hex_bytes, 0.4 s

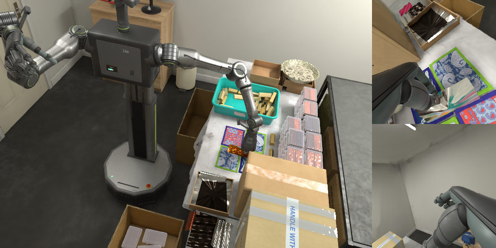R -454 623 873, 79 55 -29, -8 -38 -92, 114, tips 18 -13 147, 25 124 148, 5 125 149, -15 125 145, -33 123 122. L 485 1505 1279, 10 91 39, 24 -41 88, 0, tips 17 -47 149, 19 -64 150, 8 -52 82, -11 -49 73, -25 -48 66. Camera 2360, 5 71 70, 100 -7 0

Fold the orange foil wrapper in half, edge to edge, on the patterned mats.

7FF8007FF8008008000008008008008008008008008008008008008008008008007F07C28FB800810800FFF800800800800800800800800800800800800800800800
